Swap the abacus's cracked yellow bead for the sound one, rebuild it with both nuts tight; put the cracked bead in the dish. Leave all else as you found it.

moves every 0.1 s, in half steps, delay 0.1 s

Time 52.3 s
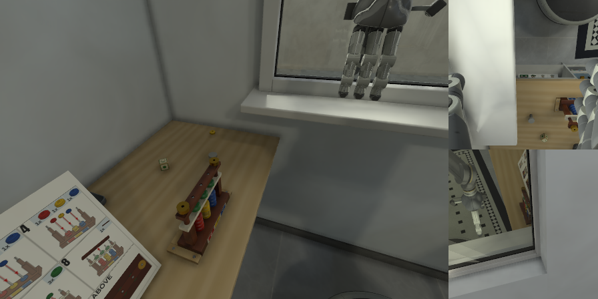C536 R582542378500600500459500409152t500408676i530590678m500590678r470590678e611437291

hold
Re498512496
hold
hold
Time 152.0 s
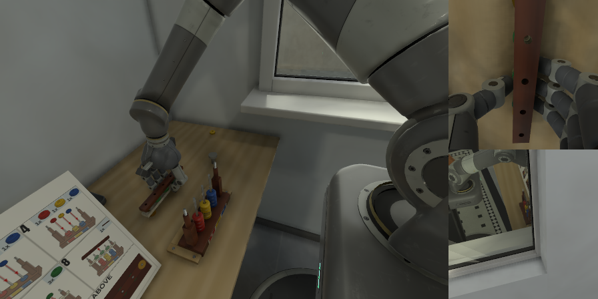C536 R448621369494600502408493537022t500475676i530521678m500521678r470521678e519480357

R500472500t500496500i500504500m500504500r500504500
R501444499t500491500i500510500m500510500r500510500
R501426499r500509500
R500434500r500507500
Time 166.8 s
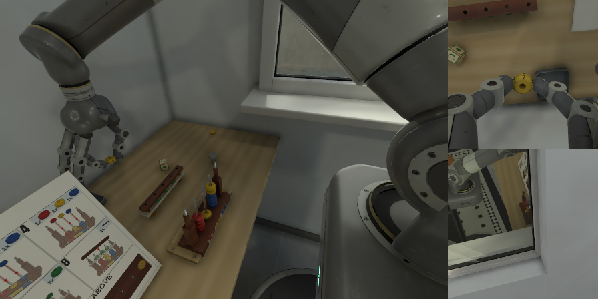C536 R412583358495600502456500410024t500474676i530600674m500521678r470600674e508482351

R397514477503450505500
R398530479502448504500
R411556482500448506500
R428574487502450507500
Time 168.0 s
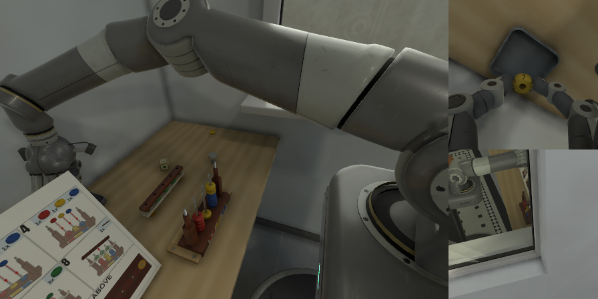C536 R383607352490599498519500402024t500474676i530600674m500521678r470600674e485512345

hold
R500510500
R500522500
R500538500
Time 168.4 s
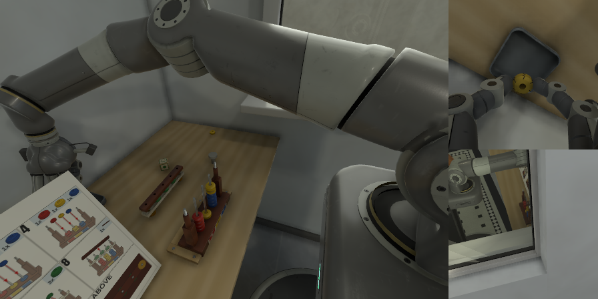C536 R383610352490599498519500402024t500474676i530600674m500521678r470600674e485513345

R500550500
R500550500
R500540500
R500530500
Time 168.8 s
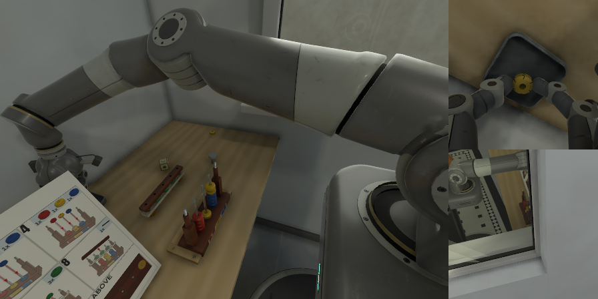C536 R383619352490599498519500402024t500474676i530600674m500521678r470600674e483519345

R500522500
R501514499
hold
hold
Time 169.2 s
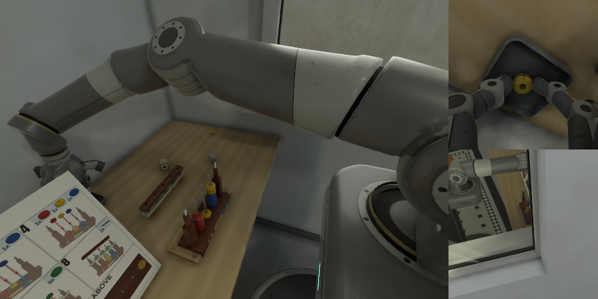C536 R383622352490599498519500402024t500475676i530600674m500521678r470600674e483520345

hold
R500500500t500502499m500497499
R500498500t500499500m500499500
Rt500498500m500501500
R500496500t500497500m500503500
R500488500t500496500m500504500
R500474500t500496500i500507496m500505500r500507496
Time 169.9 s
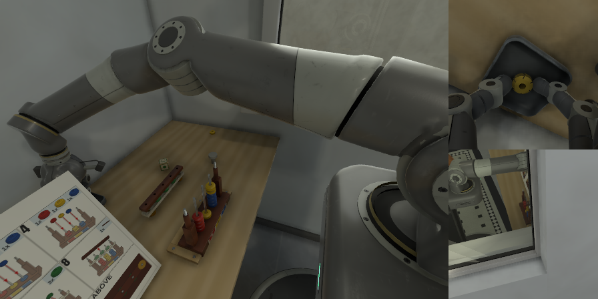C536 R383622352490599498519500402029t500472676i530600674m500524678r470600674e483520345

R500452500i500515491m500504500r500515491
R500436500i500516490m500503500r500518488
R500442500i500514490r500514490e510472504
R500462500i500511492r500510492
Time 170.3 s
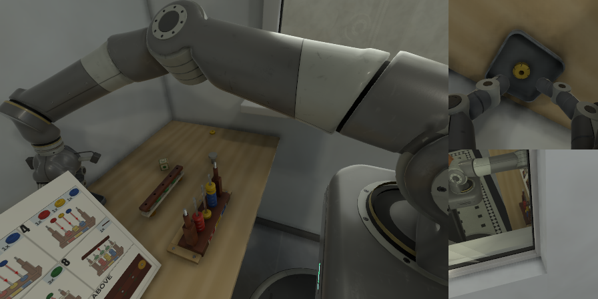C536 R383611352490599498519500402036t500469676i530615665m500528678r470616664e485513345

R501486501i500508494r500506495
R500496500r500504497
Ri500501499
Rr500501499
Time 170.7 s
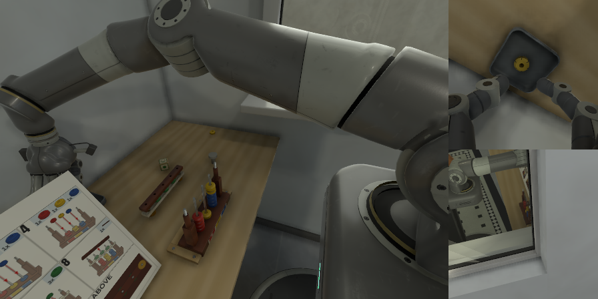C536 R384607352490599498519500402037t500469676i530624657m500529678r470624657e485512345

Ri500501499m500501500
Rt500491504m500509503
Rt500471506i500503497m500529505r500503497
Rt500452503m500545502
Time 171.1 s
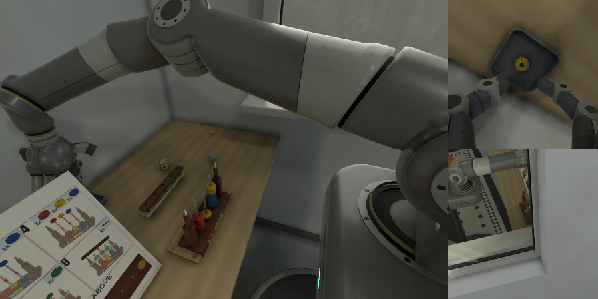C536 R383608352490599498519500402047t500464678i530623659m500535680r470621660e485512345

Rt500450497m500548497
Rt500464494m500534495
hold
Rt500490496r500504496
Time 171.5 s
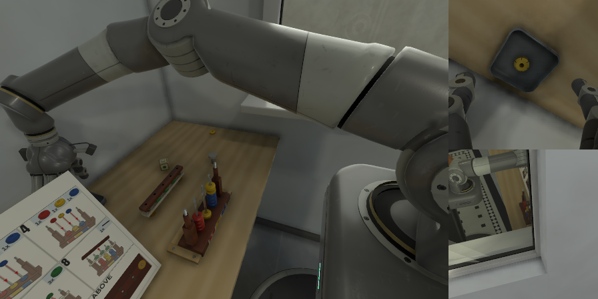C536 R384608352490599498519500402151t500413678i530622659m500587679r470622660e485512345

Rt500495498
R501500501t500502499i500502498m500497499r500503497
R506500508500502500500t500511500m500489500
R517500518499508501500t500512500m500489500
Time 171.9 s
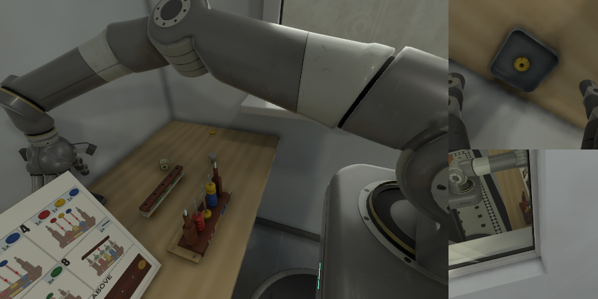C536 R384608353490599498519500402152t500410676i530622660m500587678r470621660e486512346

R532502534499516501500t500510500i500503497m500489500
R545502551499524501500t500508499m500490499
R559502566500530503500t500507499m500490499
R569504578500534503500t500506500m500489500
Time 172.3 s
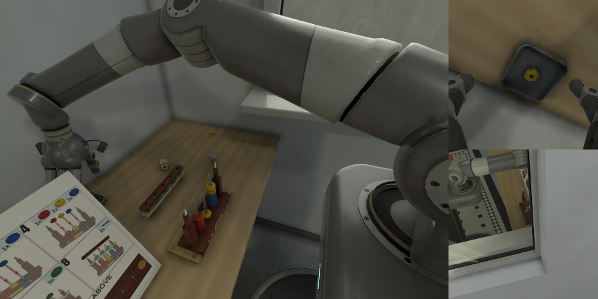C536 R392608361489599499504500400125t500424676i530621660m500571678r470621660e494507353

R575504584499538501500t500507500m500488500e562478548
R574504585499538501500t500507500m500488500e562482542
R575504584499538501500t500508500m500488500e559482536
R574504582501538501500t500509500m500488500e556482531
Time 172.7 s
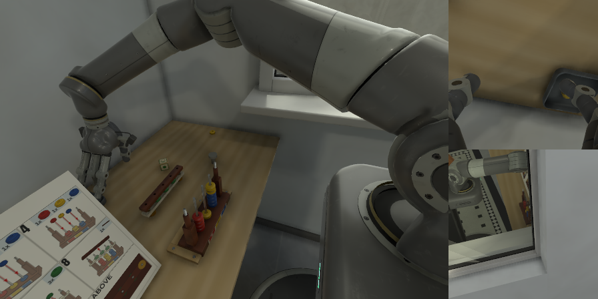C536 R408609380487599503476499403103t500431676i530621661m500557678r470621660e508502363

R574504582501538501500t500509500m500488495e555484528
R574506582501538501500t500509500m500488490
R574504585501538501500t500509500m500487484
R573504584501538501500t500510500m500488487
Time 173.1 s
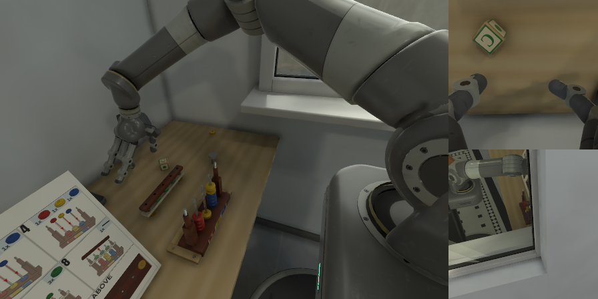C536 R424610398487599508449500414077t500441676i530621661m500540670r470621660e520498368

R574504582500538503500t500510499m500497492
R575504584501538501500t500511493m500497497e546500520
R574504582501538501500t500512488m500498500
R571506583501536501500t500512484
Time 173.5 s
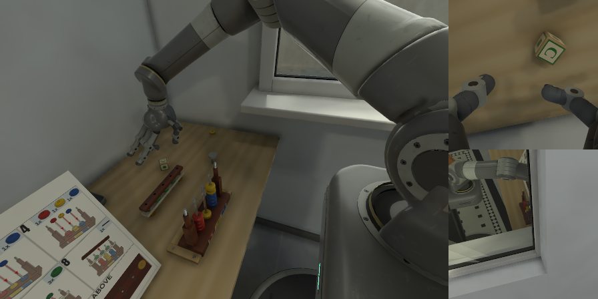C536 R441611417488599512426499433056t500454673i530621661m500532660r470621660e530498372

R573504584501536501500t500511489m500499500
R574504582503538500500t500502500i500502498m500496498r500502498
R574504582503538500500t500496503i500504496m500499500r500504497
R572504581503538500500t500500497e525518514
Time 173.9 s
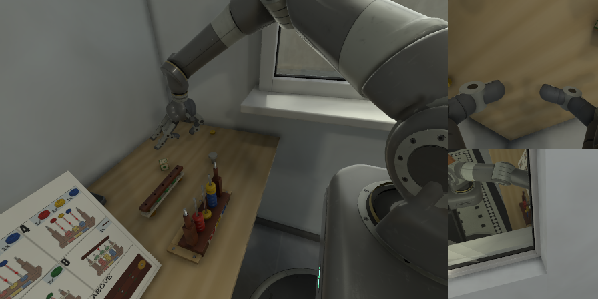C536 R457612435491598516410499457042t500464662i530620661m500529659r470620661e535499375

R574504582503538500500t500503496
R570506581501536501500t500504496
R561504570504532501500t500503499
R551504557503526500500t500499500i500504496m500498499
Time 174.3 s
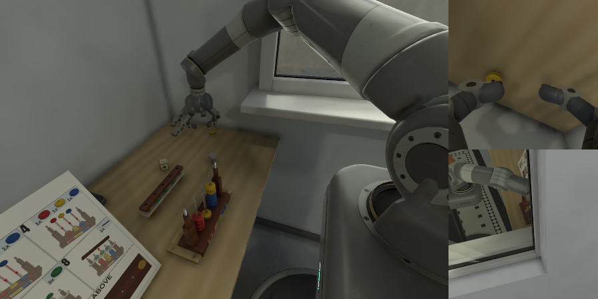C536 R473613454495598519401498484041t500465658i530620661m500530660r470624657e540504377

R535502539503518500500t500502500i500505496m500501500
R521500524503512500500m500501500
R509500511
hold
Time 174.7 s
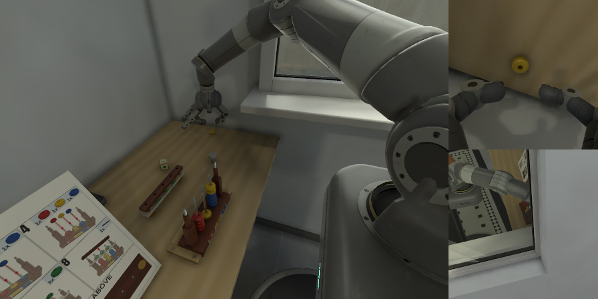C536 R480614461498598521400498497040t500467658i530622659m500530660r470625657e540506378

hold
hold
R499514499i500502498
R498530496
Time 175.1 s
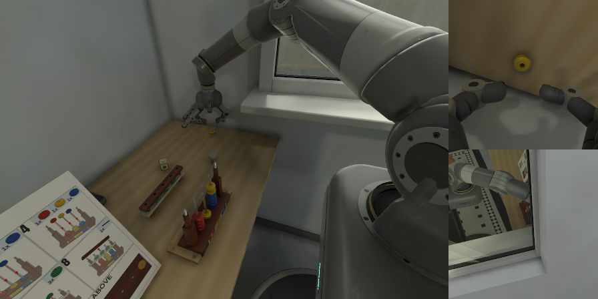C536 R480614461498598521400498497040t500467658i530623659m500530660r470625657e540507378

R498546496499498499500
R499552499i500503497
R499546499
R500532500501500501500e506522505
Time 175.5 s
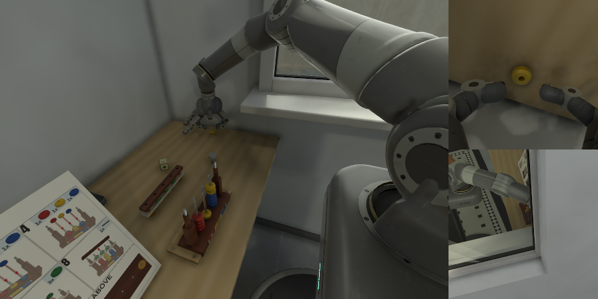C536 R479624461498598520400499496040t500467658i530622659m500530660r470625657e538513380

R501516499
hold
hold
hold
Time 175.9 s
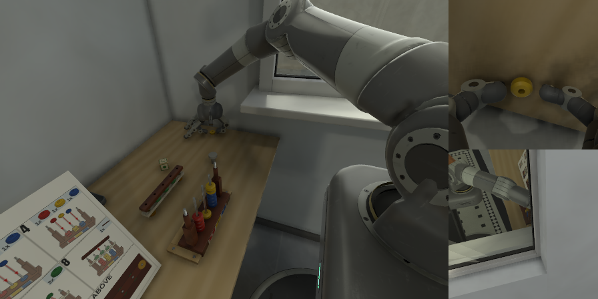C536 R479627461498598521400499496040t500467658i530622659m500530660r470625657e539515380

Rt500505500i500502498m500496500
Rt500512500m500488500
Rt500512500m500488500
Rt500510500m500490500
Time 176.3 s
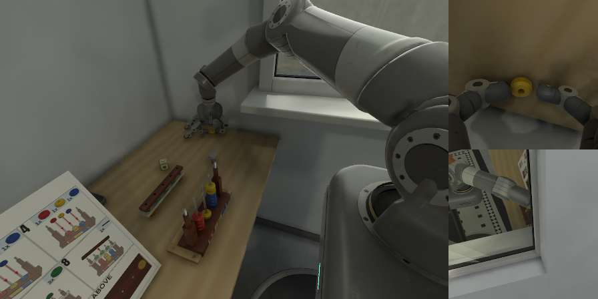C536 R479627461498598521400499496023t500476658i530622660m500522660r470625657e539515380

Rt500496499m500499499
Rt500497498i500501499m500496497r500497503
Ri500497502m500495496r500493506
R500492500t500502498i500494505m500494498r500493506
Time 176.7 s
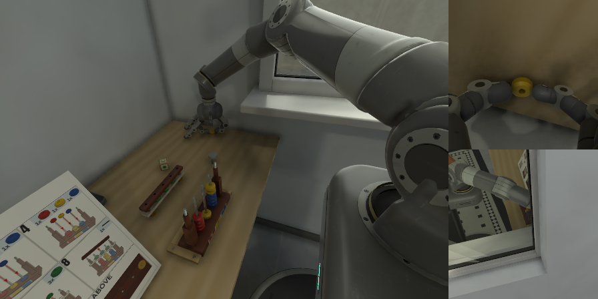C536 R479627461498598521400499496023t500474658i530620661m500520659r470622659e539515380

R500482500t500503499i500494505m500496500r500492506
R500474500i500496503m500497500r500492506
R500464500m500496499r500492506
R500448500t500503499m500495498r500493505
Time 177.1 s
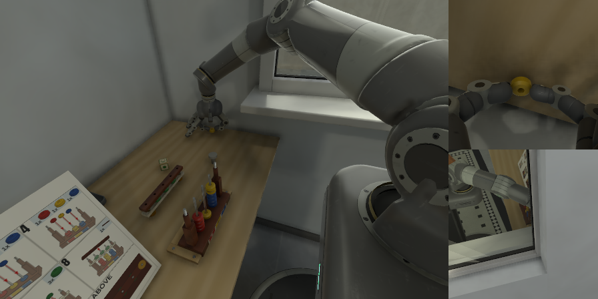C536 R479622461498598521400499496021t500474658i530613667m500518660r470612667e540511379

R500432500i500499501
R500414500i500498501r500498501
R500402497499502499500t500504499r500498501
R500400482499504499500m500495498r500498501e513438479
